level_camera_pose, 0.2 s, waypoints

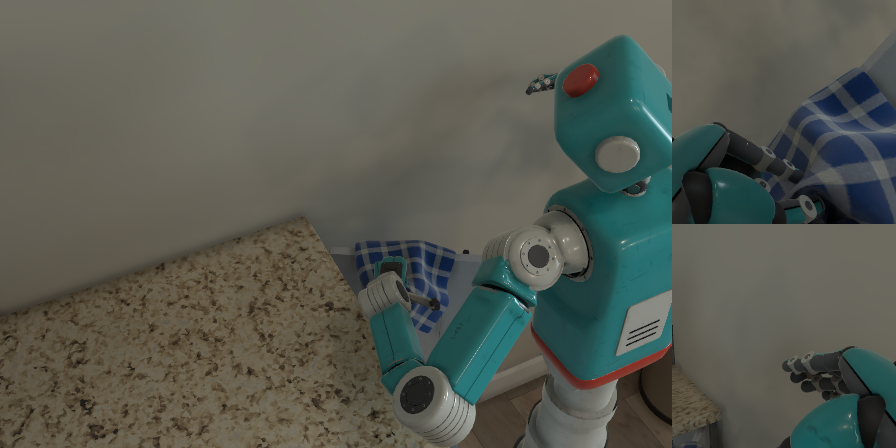R 335 813 1070, -73 40 -55, -68 -41 60, 63, tips 10 -8 81, 14 69 82, 3 70 83, -8 70 80, -19 69 68. L 88 1016 865, 13 93 35, -7 36 -93, 6, tips 11 -18 83, 11 -39 84, 4 -29 43, -6 -27 38, -14 -27 35. Camera 1920, -1 71 70, 100 2 0
R584703517427540445432459560063t500500500i500500500m500500500r500500500l500500500 L522754466513593535493536407006t500500500i500500500m500500500r500500500l500500500

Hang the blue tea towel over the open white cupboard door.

L522753466513593534493536407046t499527498i500469497m500500504r500500505l500501503
